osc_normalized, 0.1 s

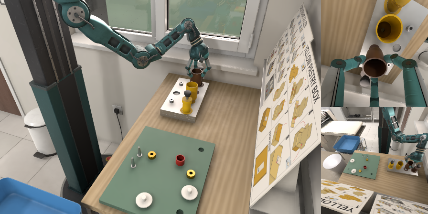R 466 363 163, -1 0 -100, -100 5 1, 51, tips 0 -32 152, 29 17 152, -30 17 152. Base. Camera 793 -720 810, -35 71 -61, 90 44 -1

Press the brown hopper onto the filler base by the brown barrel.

[-0.002, 0.000, -0.004, 0.000, 0.000, 0.000, 0.52, 0.000, 0.000, 0.000, 0.000, 0.000, 0.000, 0.000, 0.000, 0.000, 0.000, 0.000, 0.000]
